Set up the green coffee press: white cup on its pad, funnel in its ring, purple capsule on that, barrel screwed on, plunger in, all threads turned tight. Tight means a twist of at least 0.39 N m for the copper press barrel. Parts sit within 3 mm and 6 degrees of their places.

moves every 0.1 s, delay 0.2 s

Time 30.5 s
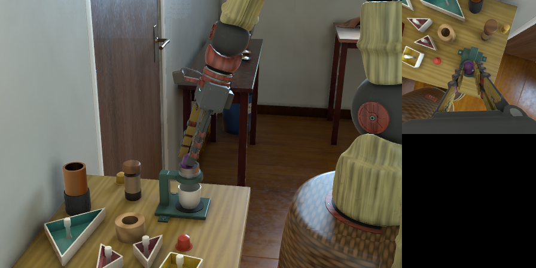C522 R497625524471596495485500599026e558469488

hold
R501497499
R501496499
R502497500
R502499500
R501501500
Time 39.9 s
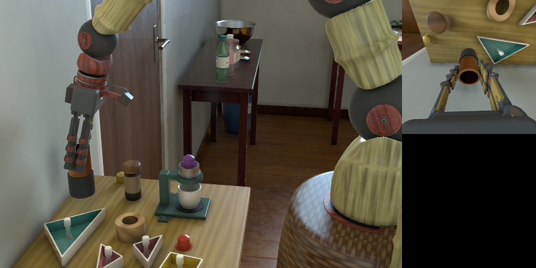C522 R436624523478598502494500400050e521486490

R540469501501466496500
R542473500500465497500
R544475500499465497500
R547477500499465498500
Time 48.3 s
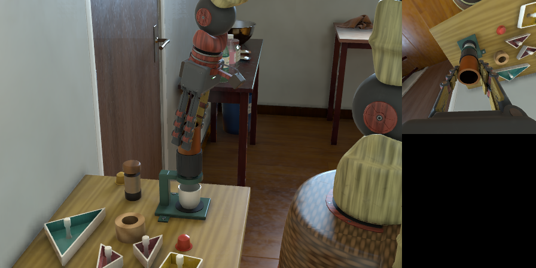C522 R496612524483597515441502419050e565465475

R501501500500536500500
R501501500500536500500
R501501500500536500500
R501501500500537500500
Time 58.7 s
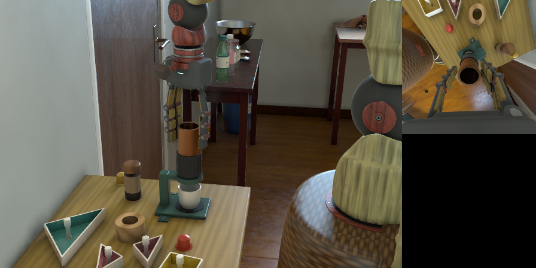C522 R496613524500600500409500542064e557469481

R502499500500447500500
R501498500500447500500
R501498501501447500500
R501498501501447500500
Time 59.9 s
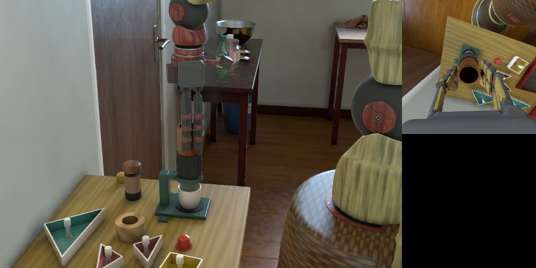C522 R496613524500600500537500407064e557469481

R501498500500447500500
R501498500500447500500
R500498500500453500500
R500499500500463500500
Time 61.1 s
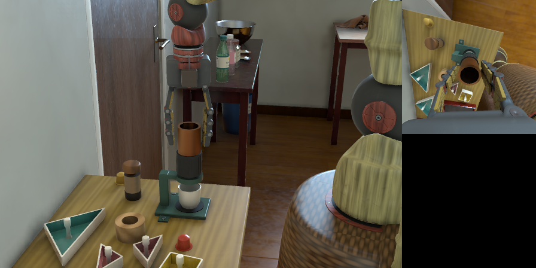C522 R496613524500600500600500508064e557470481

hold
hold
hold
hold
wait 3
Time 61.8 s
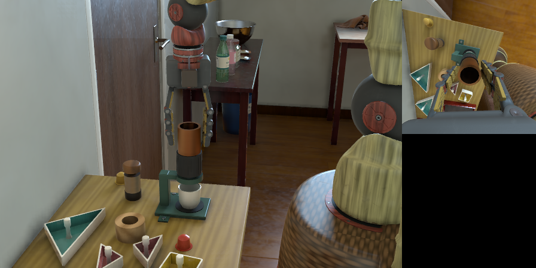C522 R496613524501600500600499508061e557470481

hold
hold
hold
hold
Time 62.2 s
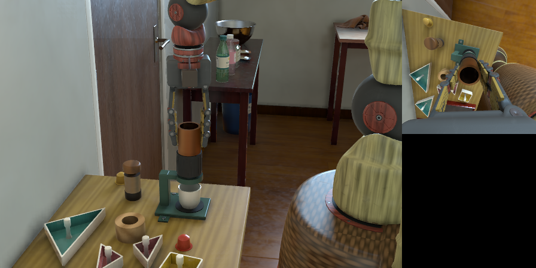C522 R496613524501600500600499508051e557470481

hold
R501498500500503501500
R501498500500514501500
R501498500500526501500
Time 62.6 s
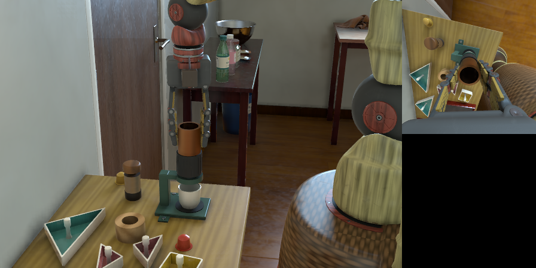C522 R496613524501600500600499507050e557470481

R501499500500539501500e497499502
R501499500500548501500
R501499500500552501500
R501499500500553501500
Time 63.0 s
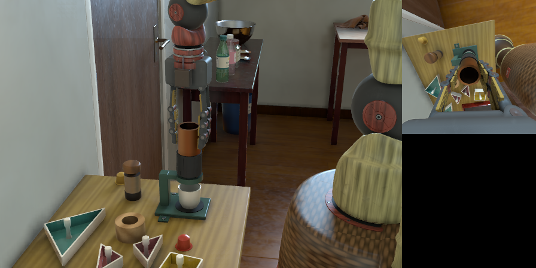C522 R496613524501600500589499454050e556469482

R501499500500553501500
R502499500500553501500
R502499500500553501500
R502499499500553501500
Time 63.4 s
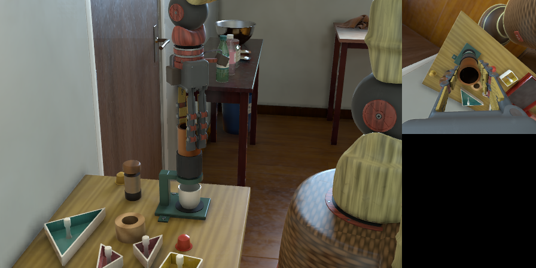C522 R496614524501600500539499408050e556469482

R502499499500553500500
R502499499500553500500
R501499499500553500500
R501499499500553500500
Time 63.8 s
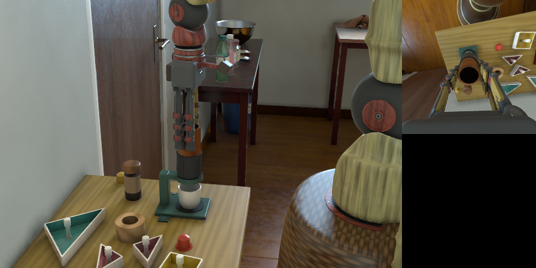C522 R496614524500600500462500408050e557469481

R501499499500553500500
R501499499500553500500
R501499499500553500500
R501499499500553500500
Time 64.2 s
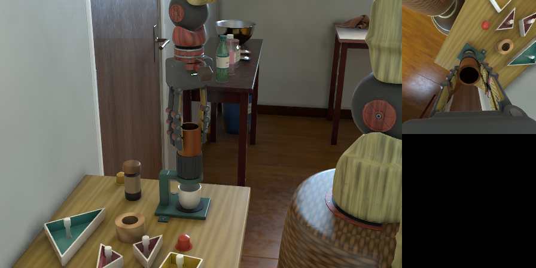C522 R496614524500600500407500462050e557469481

R501499499500553500500
R500499499500553501500
R500499499500553501500
R500499499500553501500
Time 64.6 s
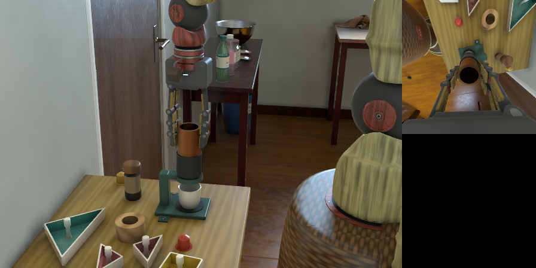C522 R496614524500600500413500549050e557469481

R500499499500553501500
R500499499500549501500
R500499499500535501500
R500499499500520501500
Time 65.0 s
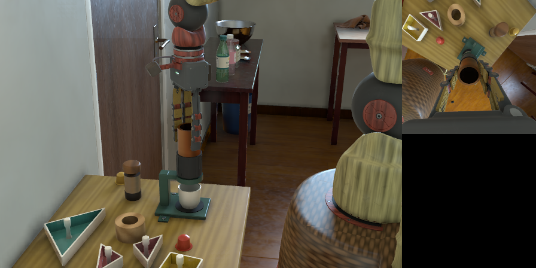C522 R496614524501600500471500596050e556470481

R500498499500511501500
hold
hold
R499498499500504500515
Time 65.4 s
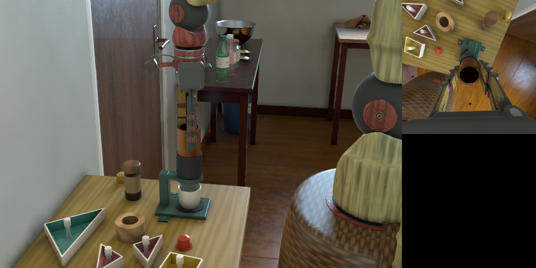C522 R496614524500600500485500599050e557470481

hold
hold
hold
hold
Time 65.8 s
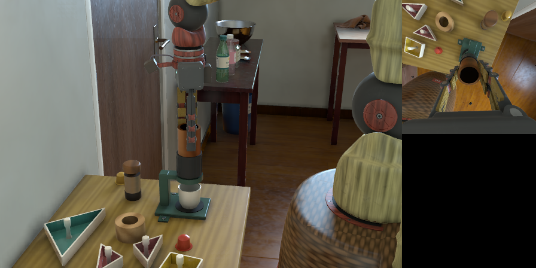C522 R496614524501600500486500599050e556470481

hold
hold
R502499500
hold
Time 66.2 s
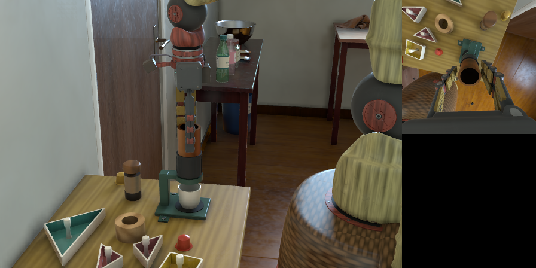C522 R496614524501600500489500599066e556470481

hold
R501497500500499500500
R501492500500492500500
R501486500500484501500
R501478500500474500500
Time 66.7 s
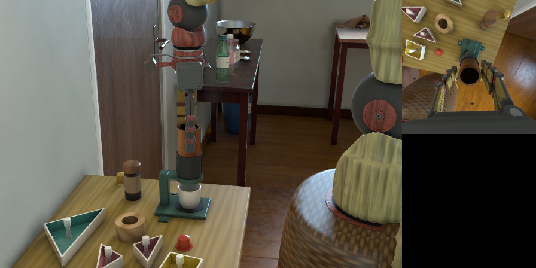C522 R496614524501600500488500599066e557470481

R502472500500466500500
R500469500500462500500
R498470501500460500500
R489479505501459502500
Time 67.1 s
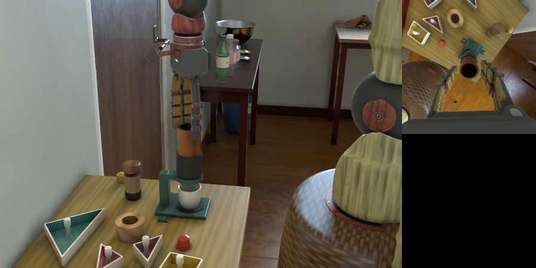C522 R496604524500600500447500585066e563467477

R480490509501459503500
R473497512501459504500
R470501514501459505500
R471503514502459505500
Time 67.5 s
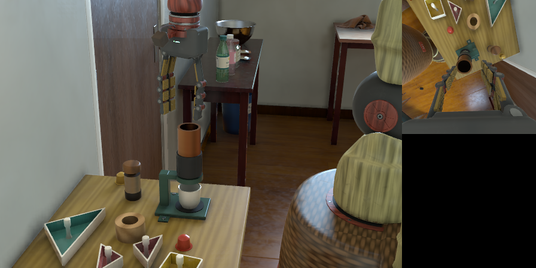C522 R490597527497600500408497539066e561467478

R473504513503459506500
R476507511504459506500
R480511509505459507500
R483516507506459507500
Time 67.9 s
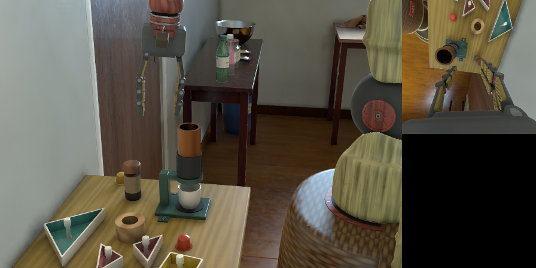C522 R478599532490600499401490486066e555469482

R486520506507460507500
R488524505507460506500
R491527504508460506500
R494528503509461507500
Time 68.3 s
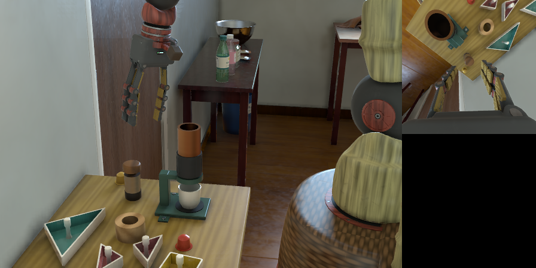C522 R469607536481598498434486426066e548474489

R496528502509463507500
R498525501508467506500
R499521501507473505500
R499515501506481504500
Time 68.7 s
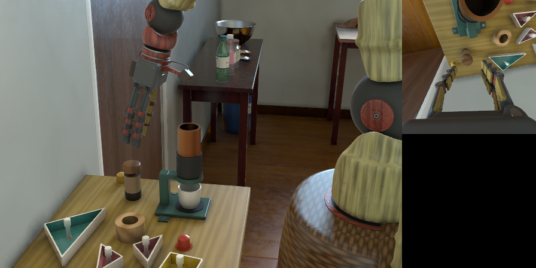C522 R466618537475597497479492403066e544478493

R499509500504487503500
hold
R502500499501498500500
hold
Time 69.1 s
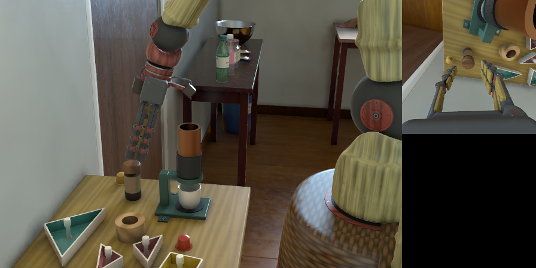C522 R465626538471596496512500401066e542482496

hold
hold
R500508501500500500493
R498517502
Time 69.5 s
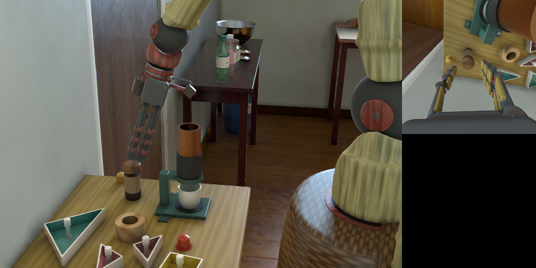C522 R465626537471596497512500401066e542482496

R497520502
R496516501
R497514499
R498510498500500501500
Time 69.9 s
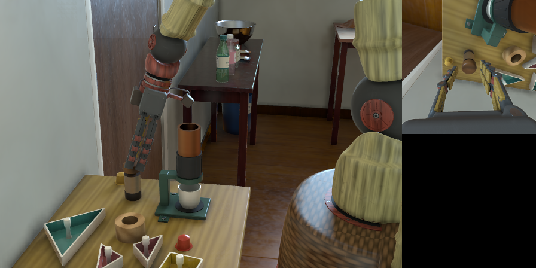C522 R464634538471596496512500401058e538486498

R499505499
hold
hold
hold
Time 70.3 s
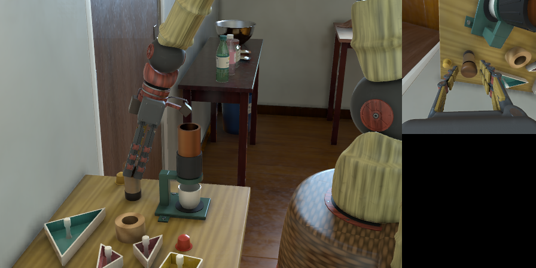C522 R463638538471596496513500401059e535489500

hold
R501498499500500500475
hold
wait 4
R501499500
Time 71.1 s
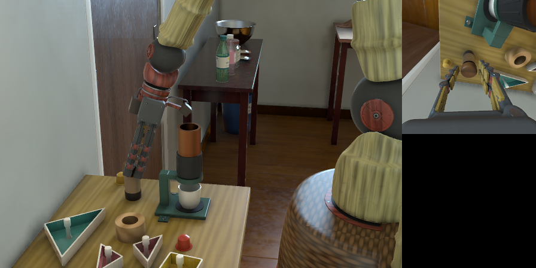C522 R463638538471596496513500401047e535489500

hold
hold
hold
hold
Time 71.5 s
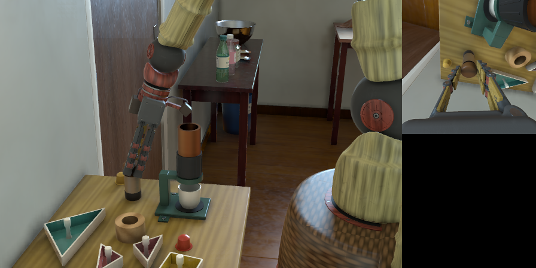C522 R463638538471595496513500401042e535489500

hold
hold
hold
R501489500
R501477499
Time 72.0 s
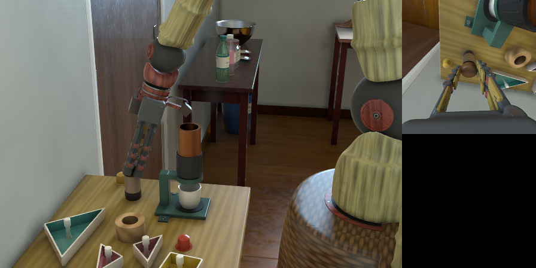C522 R463638538471595496513500401042e535489500

R501463499
R503456498500501500500
R505450498500503500500
R506447498500504500500
